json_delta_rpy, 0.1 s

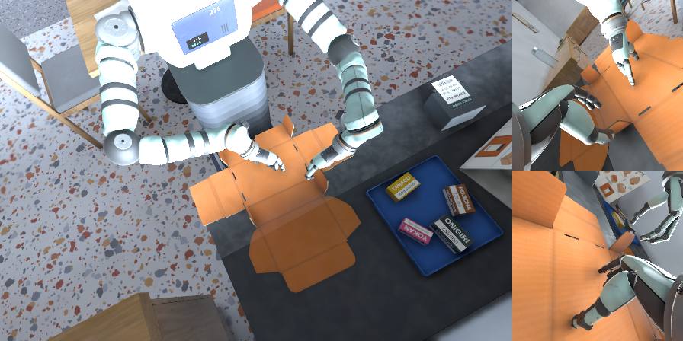R 461 -6 791, 1 0 -100, 74 68 1, 59, tips 13 -10 102, 13 86 105, 5 37 62. L 580 107 881, 0 -1 -100, -5 100 -1, 47, tips 12 -11 104, 17 -68 105, 4 -74 100. Base. Camera 829 -126 1682, -39 7 -92, 45 88 -12

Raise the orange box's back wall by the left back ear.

{"right": {"grip": 0.55}, "left": {"grip": 0.60, "middle": {"middle_x": 0.0, "middle_y": -1.4, "middle_z": 1.0}}}
